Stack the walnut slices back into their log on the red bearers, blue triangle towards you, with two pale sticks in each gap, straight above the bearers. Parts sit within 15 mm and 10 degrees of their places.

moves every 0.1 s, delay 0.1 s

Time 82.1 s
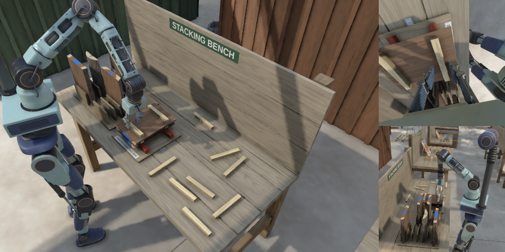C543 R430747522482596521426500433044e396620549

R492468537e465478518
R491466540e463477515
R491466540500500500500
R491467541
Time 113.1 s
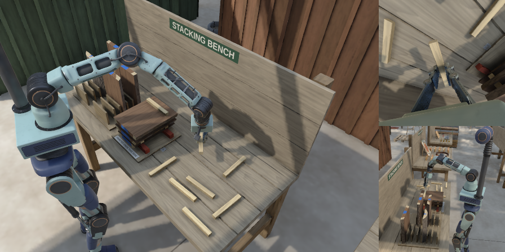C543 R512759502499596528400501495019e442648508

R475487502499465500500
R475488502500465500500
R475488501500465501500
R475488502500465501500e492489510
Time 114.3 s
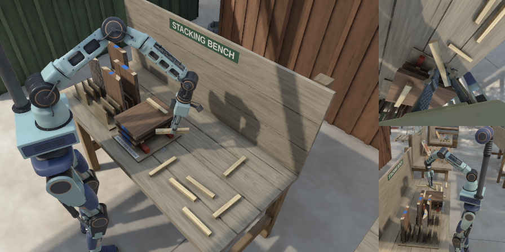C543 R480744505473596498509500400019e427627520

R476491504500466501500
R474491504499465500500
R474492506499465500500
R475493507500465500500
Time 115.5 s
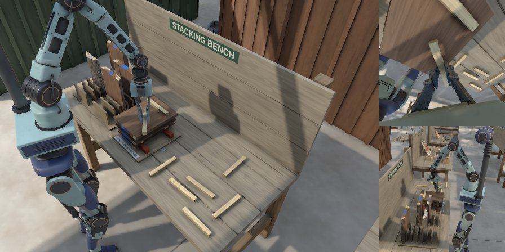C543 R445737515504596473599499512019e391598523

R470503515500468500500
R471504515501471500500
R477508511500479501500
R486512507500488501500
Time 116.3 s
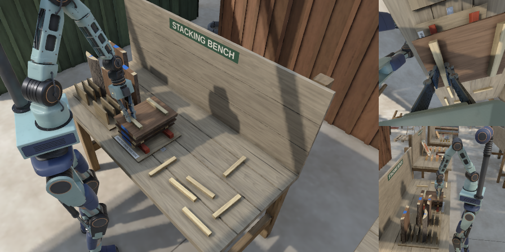C543 R428743523518596479574500567019e381596526

hold
R500503500501500500525
hold
R501502499500500500500
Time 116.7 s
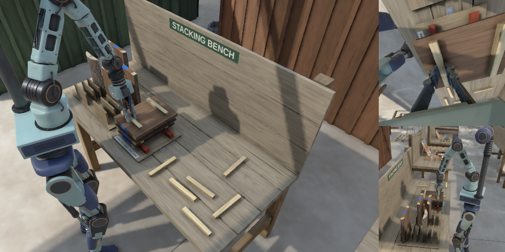C543 R427744523519596480574500567023e381596526

hold
hold
hold
R499494501
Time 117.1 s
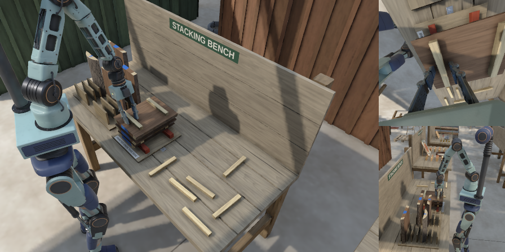C543 R428744523519596479574500567044e381596526

R498483502
R496475507501504500500
R493475516501511501500
R489475525502519502500
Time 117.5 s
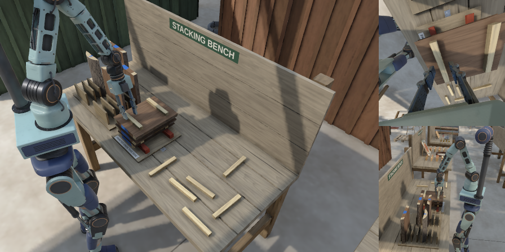C543 R426736525518596480577499564044e378592520

R486472533503526502500
R484469538504531502500
R484470539505534502500
R485473537505534502500e491499500
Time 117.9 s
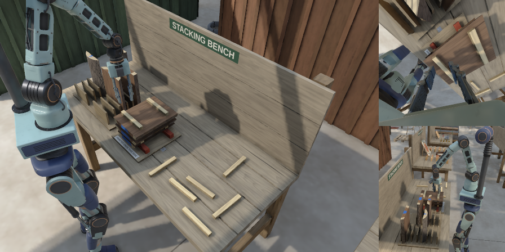C543 R420723540507598480596499527044e373589516

R485475537505534502500
R485477538505534501500
R486479539506535499500
R486484538505534499500
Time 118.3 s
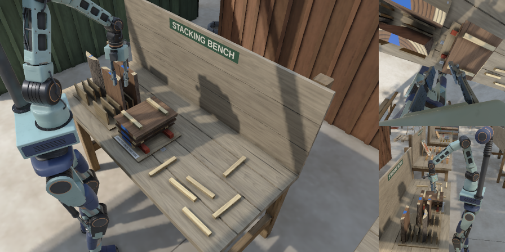C543 R414712557497599486597500476044e369589516

R486487539505534499500
R487491542504534498500
R488494543504534497500
R488496544504535497500e487509520
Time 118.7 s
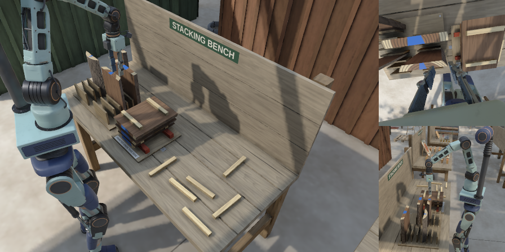C543 R408707575495600494572499430044e366590519

R488497544503534497500
R487498547502534497500
R487499548502534498500
R487500549502534498500
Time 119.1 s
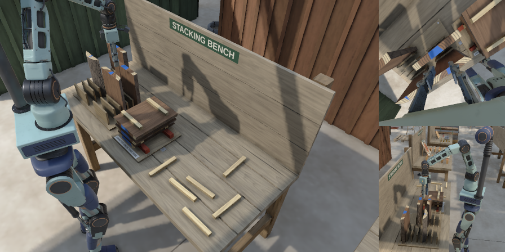C543 R403706595499600499527499404044e360595529

R488501549501531499500
R488502544501526500500
R491503534501520500500
R494502521501513500500
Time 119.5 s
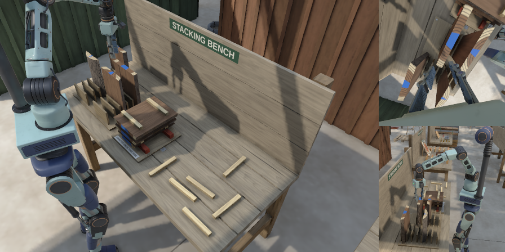C543 R397706615500600499484499401044e356605543

R498500509
hold
hold
hold
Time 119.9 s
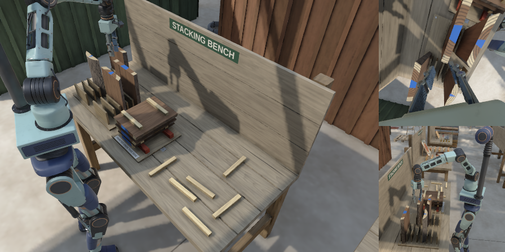C543 R396706619501600500477500403044e355609547

B498502497
B492506488
B484512474
B477518461
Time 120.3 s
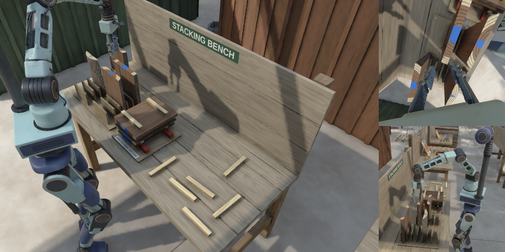C543 R397707619500600500474500403044e354609547

B470524450
B465529441
B460533432
B458534429
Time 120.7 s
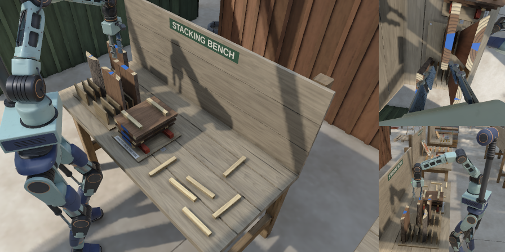C543 R402706614500600500459500409044e349609550

B458535428
B458536427
B460534431
B464530437
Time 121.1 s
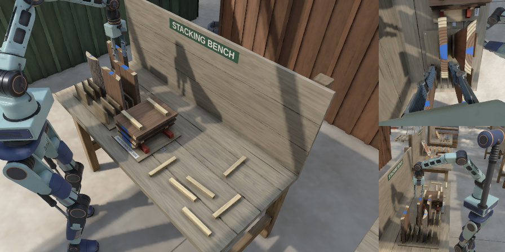C543 R408706607500600500440500420044e342609556

B468526444
B473522454
B480516467
B488509480
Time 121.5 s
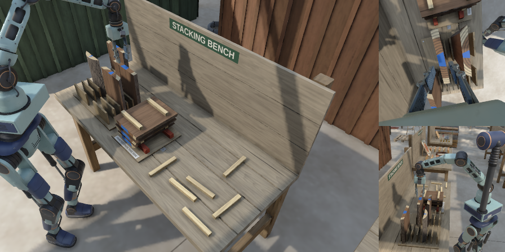C543 R411706601500600500428500431044e337609562

hold
hold
hold
hold
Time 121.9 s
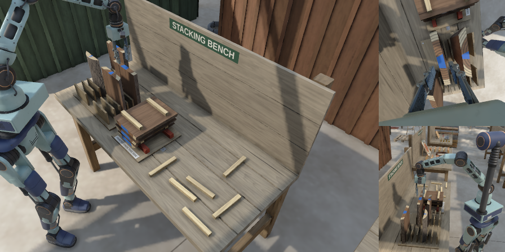C543 R411706600500600500426500433044e336609563

hold
hold
R502511498
R504522496
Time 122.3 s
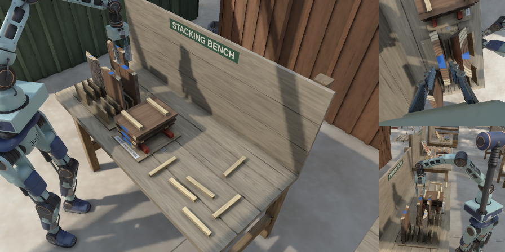C543 R411707600501600500426500433044e336609563

R504527497
R501526499
R499522500
R500517500
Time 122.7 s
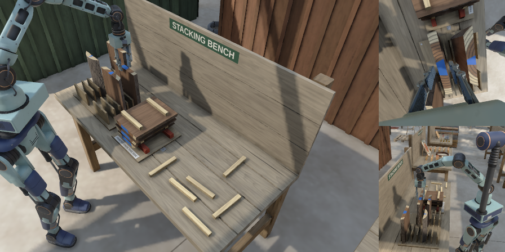C543 R412718599500600500426500433044e339612565

R501508500
R500502500
hold
hold
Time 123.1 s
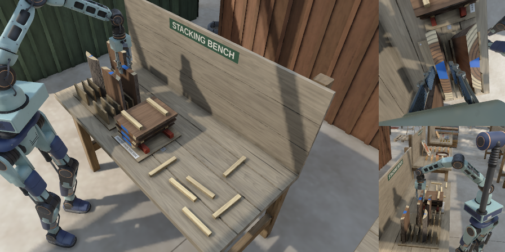C543 R412721599500600500426500433044e340614566

R500500500500501500460
R500500500500501500460
R500500500500500500460
R500500500500500500463
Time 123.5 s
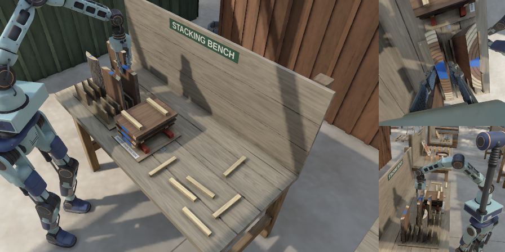C543 R412721599500600500426500433031e340614566

hold
hold
R500498500
R500486500
